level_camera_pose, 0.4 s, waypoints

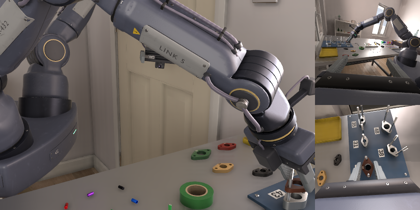R 245 286 504, 50 82 26, 47 -1 -88, 34. L 15 171 1036, 2 7 -100, -99 -11 -3, 110. Camera 344, 0 29 96, 100 0 0
R561571376550582526547499412034 L504543509502507400401489497110

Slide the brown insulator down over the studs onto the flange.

R561576376550583527548500412024
